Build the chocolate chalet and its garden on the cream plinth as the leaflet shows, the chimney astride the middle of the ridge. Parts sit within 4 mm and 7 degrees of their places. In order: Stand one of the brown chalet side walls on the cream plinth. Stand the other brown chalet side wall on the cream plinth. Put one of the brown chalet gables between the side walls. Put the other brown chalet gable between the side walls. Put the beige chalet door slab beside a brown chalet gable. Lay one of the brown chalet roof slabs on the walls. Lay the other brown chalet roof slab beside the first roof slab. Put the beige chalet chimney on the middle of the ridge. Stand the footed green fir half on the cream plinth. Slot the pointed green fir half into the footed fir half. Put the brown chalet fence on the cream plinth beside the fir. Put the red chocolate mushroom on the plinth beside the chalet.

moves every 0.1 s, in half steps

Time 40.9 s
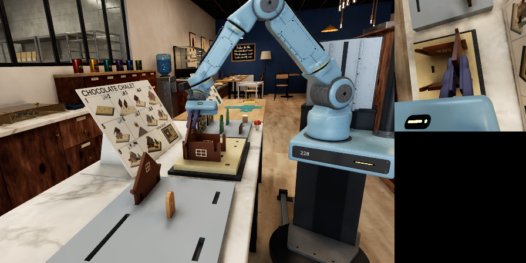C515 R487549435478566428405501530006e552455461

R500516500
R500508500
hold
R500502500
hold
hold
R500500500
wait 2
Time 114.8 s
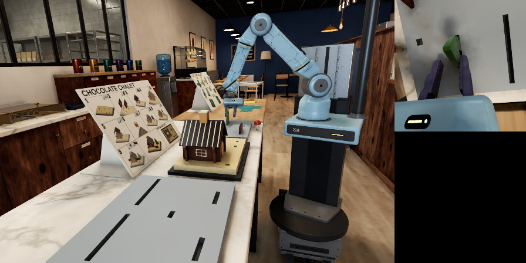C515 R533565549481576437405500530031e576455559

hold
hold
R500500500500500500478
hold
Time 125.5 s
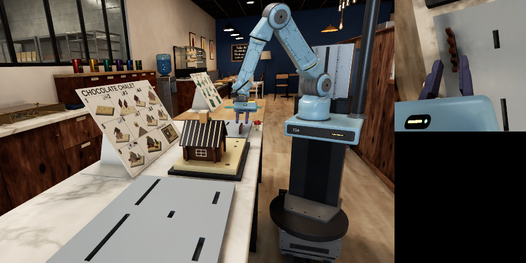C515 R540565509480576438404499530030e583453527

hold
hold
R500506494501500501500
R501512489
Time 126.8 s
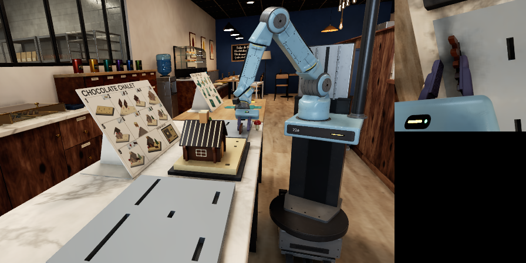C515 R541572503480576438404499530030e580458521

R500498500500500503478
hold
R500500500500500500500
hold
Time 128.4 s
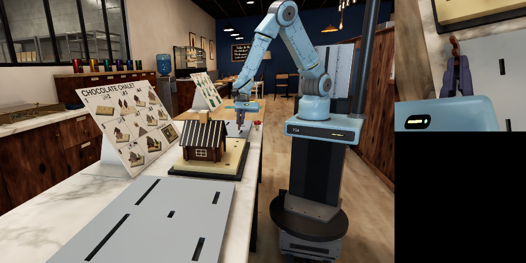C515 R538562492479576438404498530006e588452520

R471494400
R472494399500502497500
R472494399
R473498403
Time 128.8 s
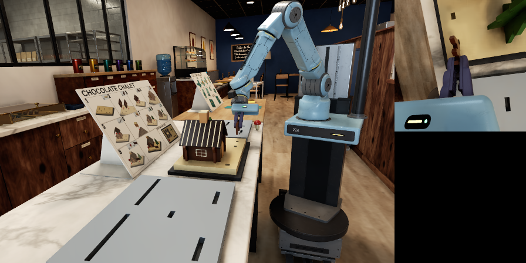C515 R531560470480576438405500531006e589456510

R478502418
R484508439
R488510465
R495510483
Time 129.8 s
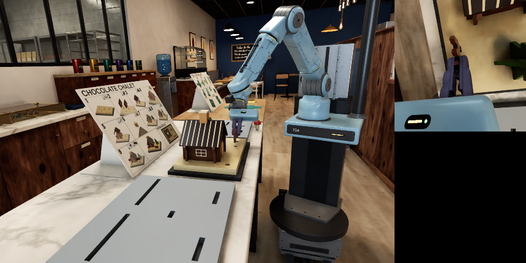C515 R527563456480576438405500530006e587461503

R500502500499500499500
hold
R500506500
R501508501
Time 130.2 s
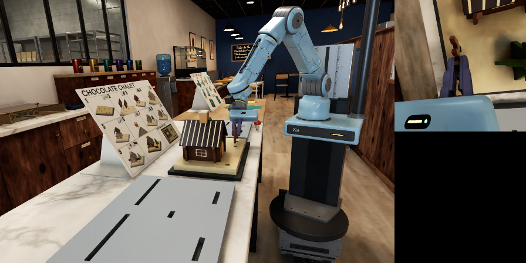C515 R527564456481576438405501530006e587461503

R501510501
R500510500
R501510499
R500508500
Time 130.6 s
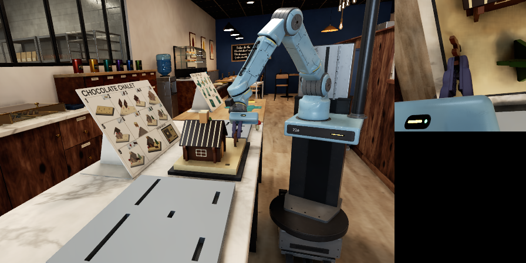C515 R528566456481576438405501530006e586463503

R500508500
R500510500
R500512500
R500510500
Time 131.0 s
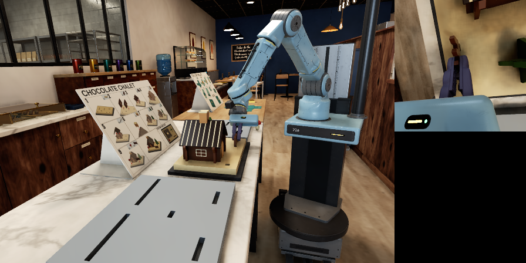C515 R528568456481576438405501530006e585464502

R500508500
R500506500
hold
R500502500
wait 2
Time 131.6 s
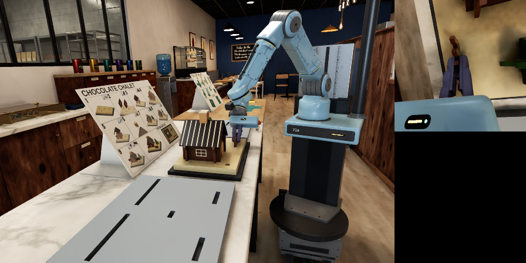C515 R528569456481576438405501530006e584465502

R500500500500500500511
hold
hold
hold
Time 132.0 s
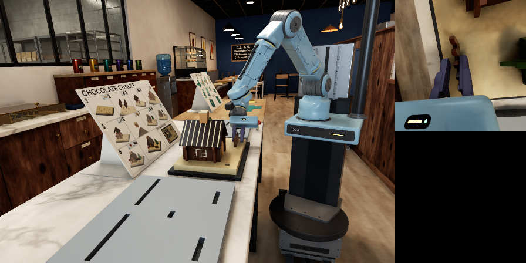C515 R528569456481576438405501530017e584465502

hold
hold
R499498501
R500494506
R500484516
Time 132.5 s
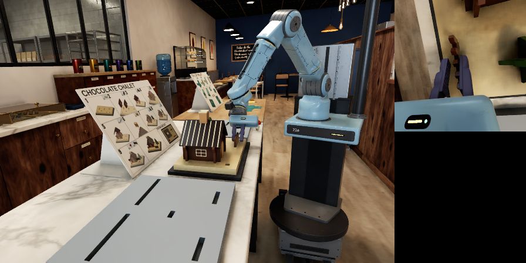C515 R528568457481576437405501530017e584464502

R503474524
R508462533500502500500
R513458539501506499528
R515464538501512499500
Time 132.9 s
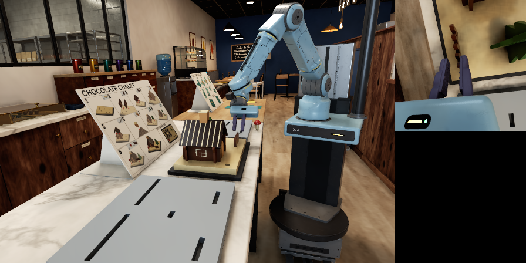C515 R530560464479576438406501533022e588458507

R512476532503520497500
R513488526506528498500
R514496522509534498500
R514502519507536496500
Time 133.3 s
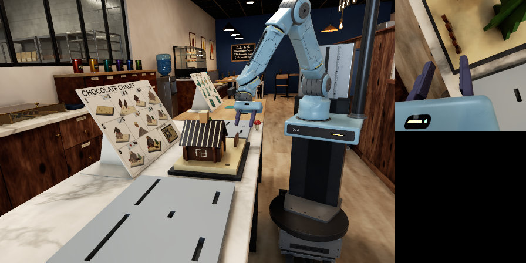C515 R532558470468579448415501553045e595452509

R514502519507536496500
R513500521507536496500
R514500519507538496500
R516502521506538495500
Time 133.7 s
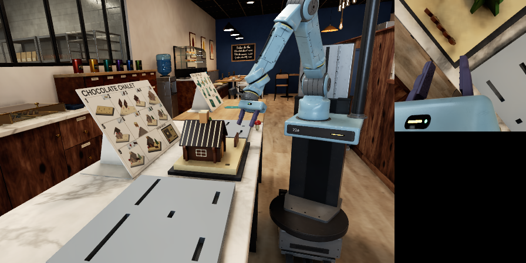C515 R535558474458582462434500575045e602449506

R517502519506536495500
R517502522506536495500
R517502522506536495500
R518502524503536495500
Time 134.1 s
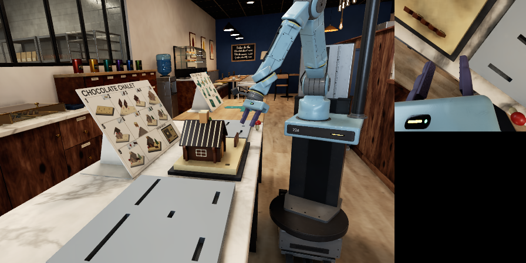C515 R539558479453585478456499590045e608448504

R521502524503536495500
R520502522503536495500
R520504522502536496500
R521504524502536496500
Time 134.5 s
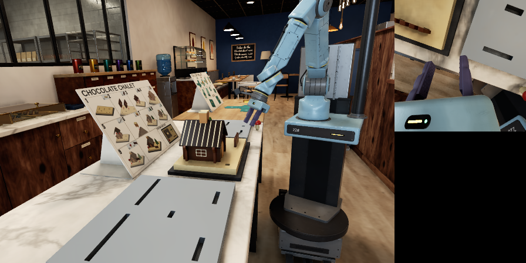C515 R544559484452587492482499598045e613447501

R523502523502536496500
R521502527500538497500
R522504525500538497500
R525504526501538499500
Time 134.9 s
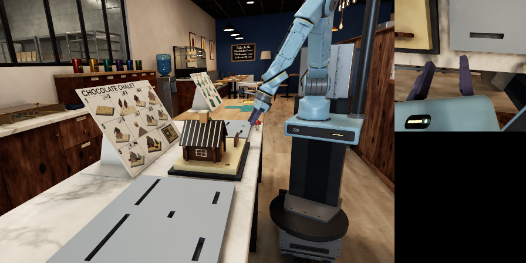C515 R549559490454589506511499599045e617447499

R524502527500536500500
R527502527501536501500
R526502530501536501500
R528504529503536503500
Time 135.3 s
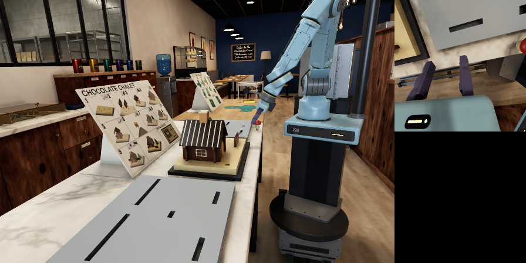C515 R554560496456588519537499593045e622448495

R528504531501536504500
R529502530502536506500
R530502534505536506500
R532502533507534507500
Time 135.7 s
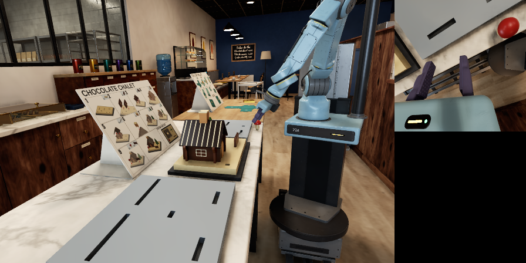C515 R561560503459585532561499579045e628450490

R533502535508536509500
R535502536512534511500
R534504539513532512500
R536504540513530512500
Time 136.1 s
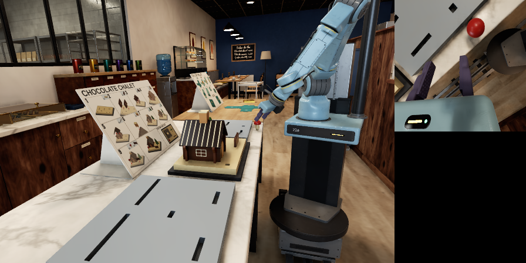C515 R568561511462579549579500561045e635455483

R537502542515530511500
R531506542514524509500e525536462
R522510537511518506500e515536466
R511512525508510503500e503528476
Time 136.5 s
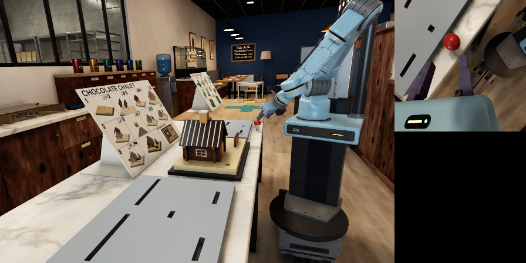C515 R574563520467572562588500547045e641462475

R502510514504504502500
R499506508
hold
hold
hold
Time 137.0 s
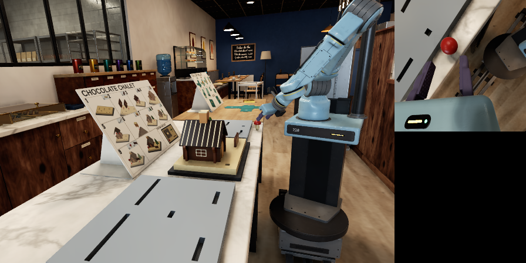C515 R574564521467571563589500546045e640464473

R497506505
R492516512
R486526523
R482532531500500503500
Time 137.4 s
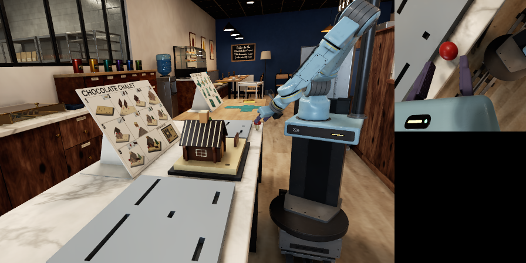C515 R572568525467571563589500546045e636467471

R481532530
R483528523
R488518516
R492510509
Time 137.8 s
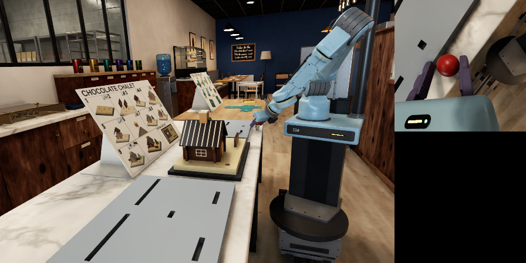C515 R569573529467570563589501546045e629475467

R497504503
hold
hold
R499500499500500500485
hold
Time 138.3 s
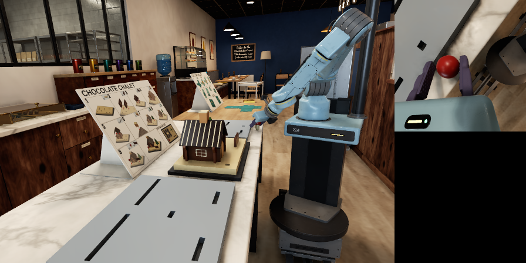C515 R569573530466570563589501546042e628475467

R500500500
hold
hold
hold
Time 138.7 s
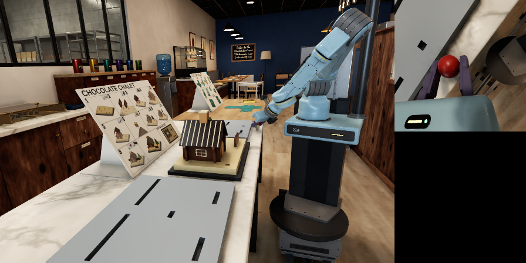C515 R569573530466570563589501546032e628475467

R500494500
R500486497
R495478486497496497500
R488474468495490497500
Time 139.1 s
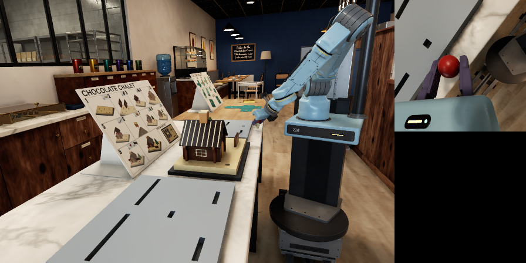C515 R568570527466572561588501548032e629471469

R478476445490484495500
R472480423488480492500
R466486407485476489500
R464492401487474488500
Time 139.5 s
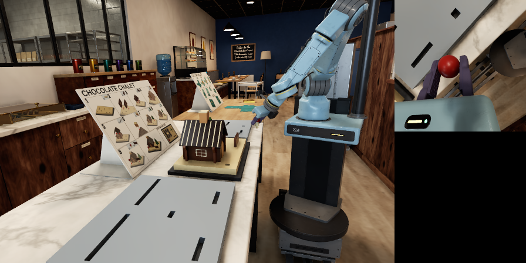C515 R562566510462579548579500562032e630461477

R461492396487472488500
R461492396488474489500e475484522
R461490396489476491500
R463492397493478493500
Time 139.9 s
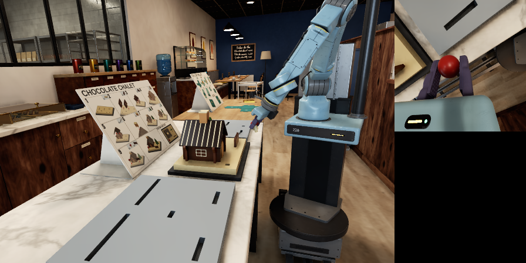C515 R553564487461585534566500576032e624457483

R462492400495478494500
R463492397496478496500
R462490400499480499500
R461490398499482501500
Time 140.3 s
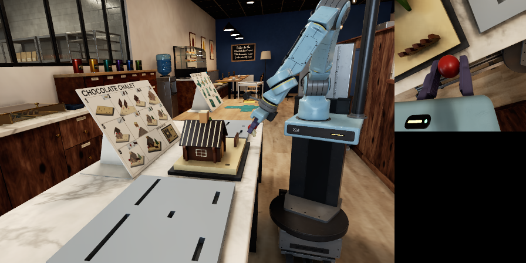C515 R545562465458587526553500585032e618460482

R461492398501482504500
R459492403502482506500
R454492402504484510500e487554461
R445494407505486512500e484562458
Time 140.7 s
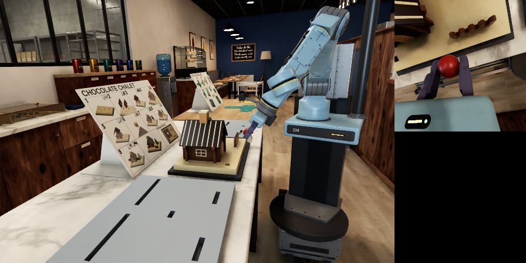C515 R536560443450584523542500591032e614470475

R442496410506486513500e479570458
R436498412506488516500
R437500417505488517500
R441502421505490517500
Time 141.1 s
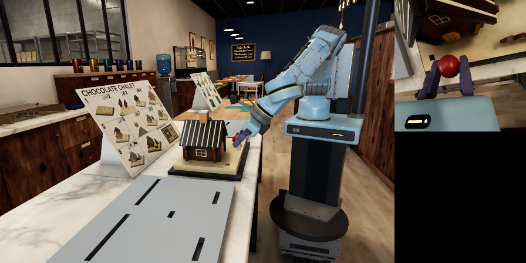C515 R522560425440577521534500594032e608486467

R450504432505492517500
R461510447503494513500
R475512469502496509500
R487512485
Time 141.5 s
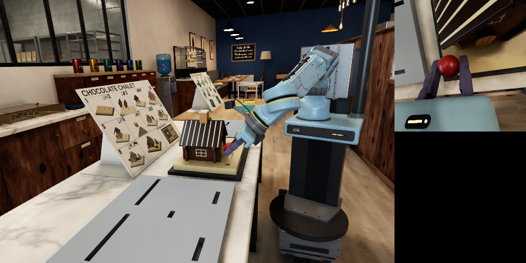C515 R515562415433571521530500595032e602503463

hold
R499502499
hold
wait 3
R499502501
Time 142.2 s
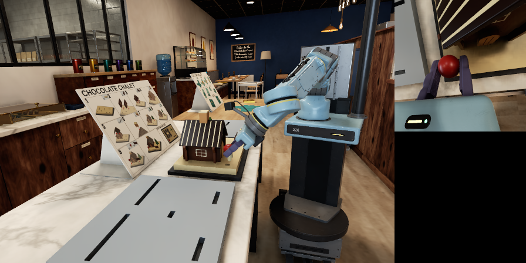C515 R515563414433571521530500595032e601505463

R499504501
R497506503501500501500
R497508503
R496510501
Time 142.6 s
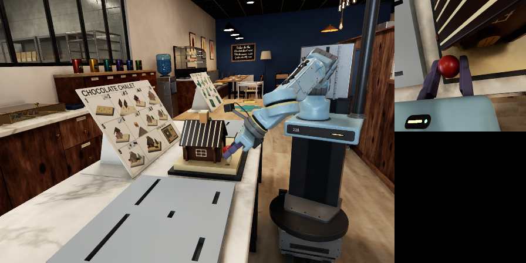C515 R514564415432570521530500595032e601506462

R496508501499500501500
R497508503
R499508501
R500510500
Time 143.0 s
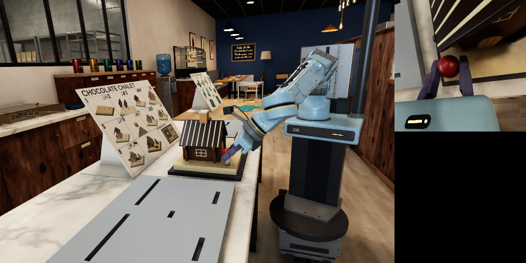C515 R514566415432570521530501595032e601506462

R500510500
R500510500
R500510500
R500508500
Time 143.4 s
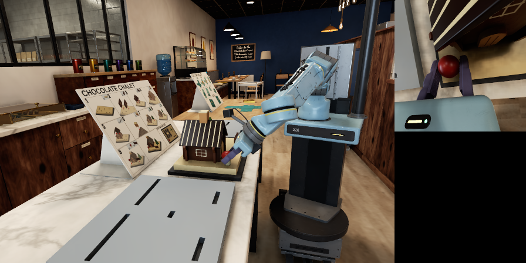C515 R514568415432570521530501595032e601508462

R500506500
R500504500
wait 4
R500502500
hold
hold
R500502500500500500512
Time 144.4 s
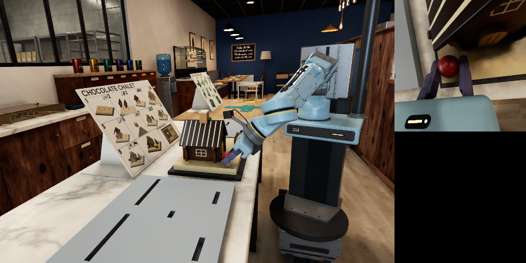C515 R514569415432570521530501595032e601508462

hold
hold
hold
hold
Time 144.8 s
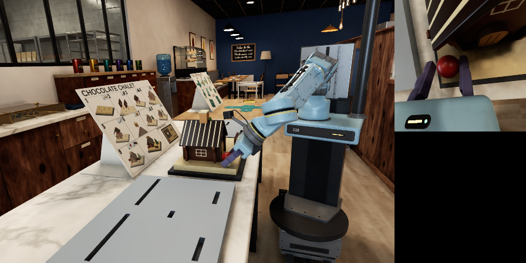C515 R514569415432570521530501595044e601508462

hold
R503498500
R506496500
R513488499
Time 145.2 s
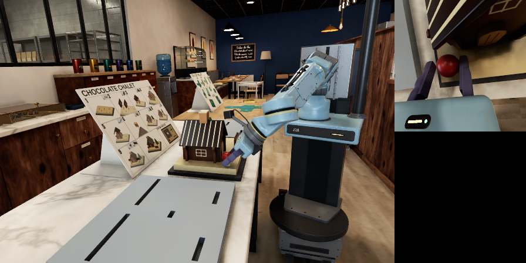C515 R514569415432570521530501595044e601507462

R519480497500500500516
R529464493
R537452491
R545440487
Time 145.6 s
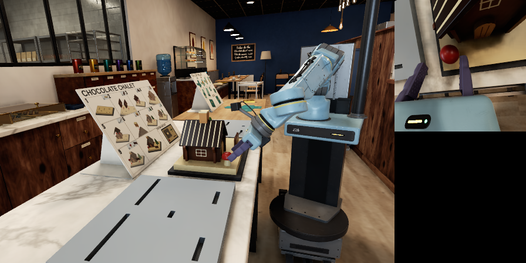C515 R520562414432570521530501595060e607501461

R545430487
R543424486
R542424487
R540426488
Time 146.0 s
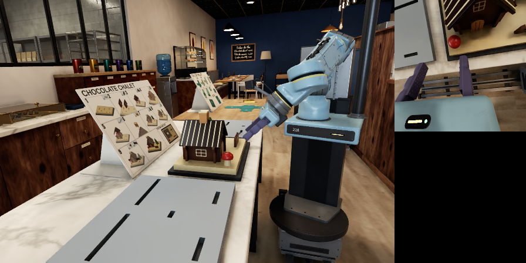C515 R530546411432570521530501595060e614490462

R536434490
R525452492
R516470494
R507488499
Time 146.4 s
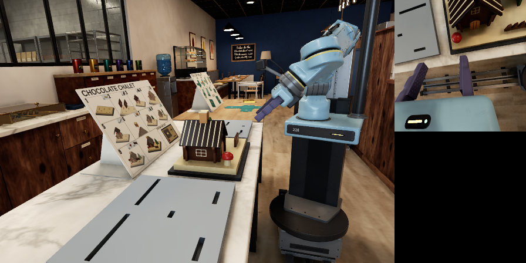C515 R536535409432570521530501595060e618485464

hold
hold
hold
hold
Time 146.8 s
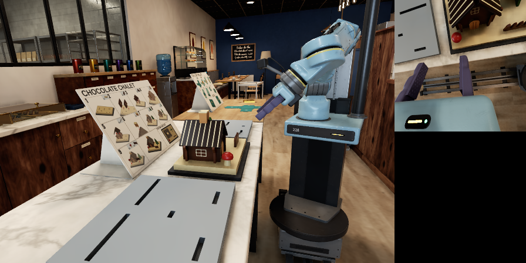C515 R536534409432570521530501595060e618485464

hold
hold
hold
hold
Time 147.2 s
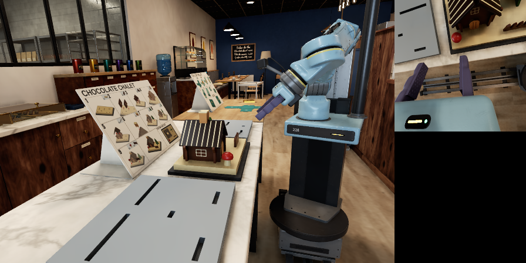C515 R536534409432570521530501595060e618485464

done
